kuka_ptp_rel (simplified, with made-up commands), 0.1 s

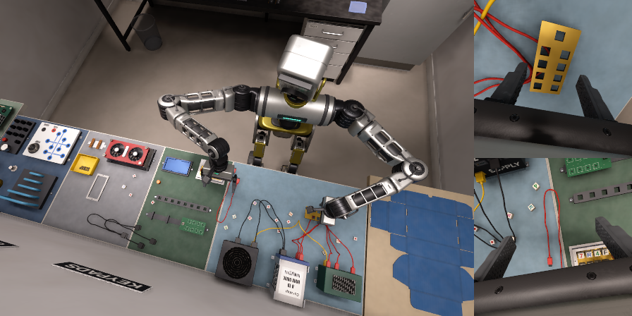R joints 115 64 -96 125 86 -85 61, 429 -240 1064, 44 0 -90, 0 -100 0, 110. L joints 90 52 -95 108 88 -85 -36, 427 215 909, 1 0 -100, -100 4 -1, 68. Torso joints 393. Base. Camera 597 -85 1935, -33 -12 -94, -21 98 -5

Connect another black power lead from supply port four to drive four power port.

R: PTP_REL {A1 -0.09, A2 -0.28, A3 0.00, A4 -0.01, A5 -0.08, A6 0.03, A7 0.27}
L: PTP_REL {A1 0.84, A2 0.30, A3 0.81, A4 0.54, A5 0.45, A6 -0.70, A7 2.82}
L: GRIP(72.1)
